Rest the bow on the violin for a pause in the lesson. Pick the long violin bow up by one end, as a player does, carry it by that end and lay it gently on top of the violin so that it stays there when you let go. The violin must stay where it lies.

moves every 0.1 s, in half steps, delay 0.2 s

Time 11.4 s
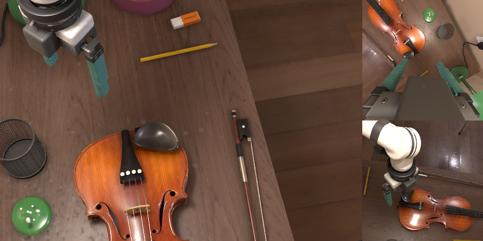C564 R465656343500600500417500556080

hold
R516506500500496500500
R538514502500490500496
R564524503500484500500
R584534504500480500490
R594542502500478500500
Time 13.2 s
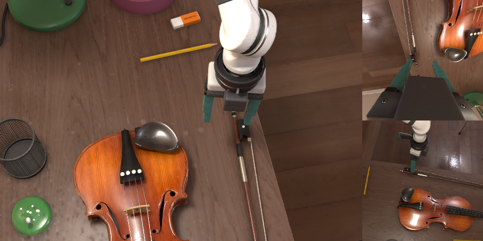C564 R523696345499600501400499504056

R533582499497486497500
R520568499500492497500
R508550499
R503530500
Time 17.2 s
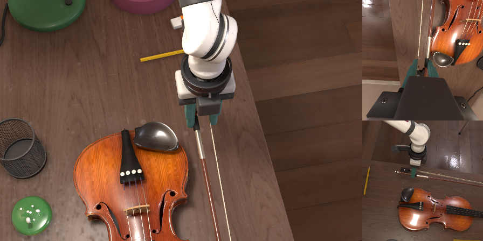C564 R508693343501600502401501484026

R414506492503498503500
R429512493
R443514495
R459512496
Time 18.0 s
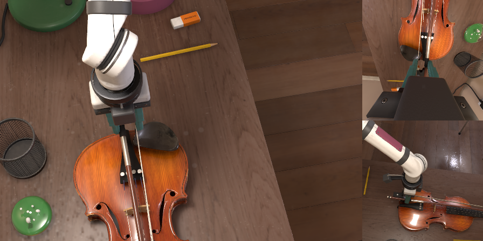C564 R480694341500600505402501482026

hold
R500504500502500501500
R500510500504500501500
R500514500504500501500
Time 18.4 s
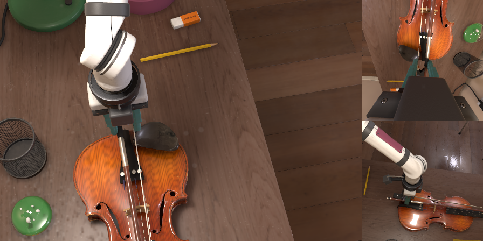C564 R479694341499600505402500482026

R501514498504500501500
R500512500
R500510500503500500500
R500508500
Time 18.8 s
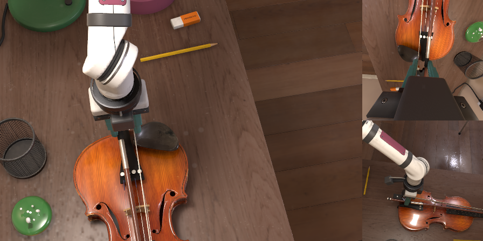C564 R479697341498600509402500482026

R500508500
hold
R500502500
hold
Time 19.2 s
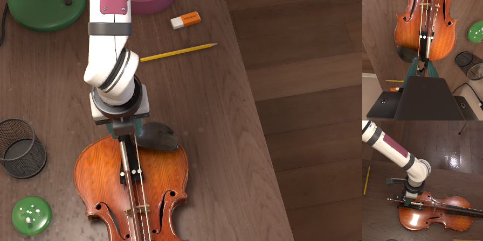C564 R479699341498599511402500482026

R500500500500500500500
hold
hold
R500500500502500501528
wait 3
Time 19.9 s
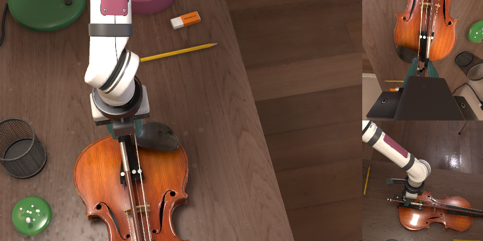C564 R479699341498599511402500482026

hold
hold
R500492497500500500506
R501474496
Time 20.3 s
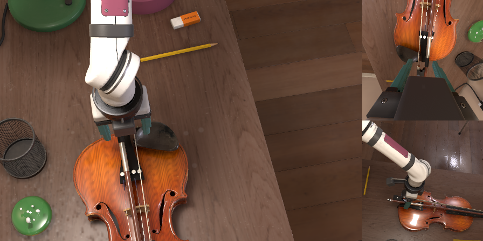C564 R479699341498599511402500482054

R502452494500500500520
R501430493
R499420492
R502418491
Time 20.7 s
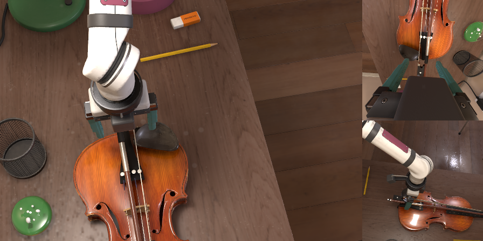C564 R479692340498599511402500482080

R502428491
R501446493
R500468497
hold
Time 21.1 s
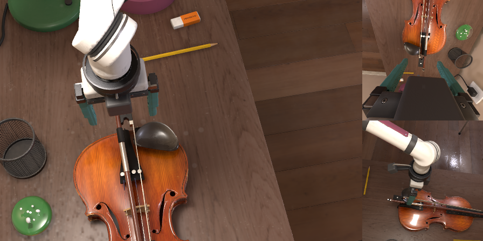C564 R479676338498599511402500482080

R500498500
hold
hold
hold
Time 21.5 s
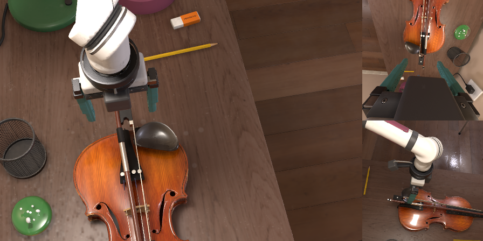C564 R479673338498599511402500482080

hold
hold
hold
hold
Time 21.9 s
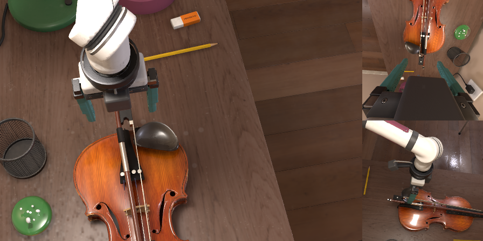C564 R479673338498599511402500482080

hold
hold
hold
hold
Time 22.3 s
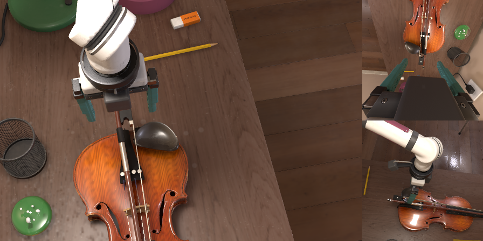C564 R479673338498599511402500482080

done
